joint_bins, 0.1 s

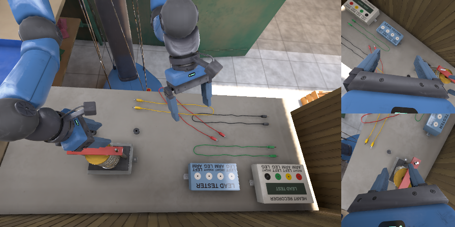R joints 0 45 69 26 -113 81, 667 -128 284, -1 41 -91, 94 30 12, 54. L joints -12 35 101 -13 -102 -164, 685 140 368, 58 10 -81, 18 -98 1, 94. Torso joints 777. Camera 835 -9 780, -33 20 -92, 29 95 10

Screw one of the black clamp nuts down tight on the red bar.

120 126 126 114 128 101 147 128 128 128 128 128 128 254 128
